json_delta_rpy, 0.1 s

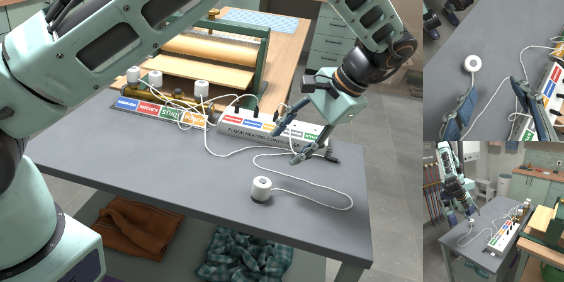R 534 -215 132, 3 43 -90, 42 81 40, 66. Base. Camera -116 -367 538, 74 39 -55, 51 -86 8

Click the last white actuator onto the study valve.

{"arm": {"position": {"x": -7.8, "y": -3.6, "z": -4.0}, "rotation": {"roll": 1.0, "pitch": 4.7, "yaw": -5.8}}}
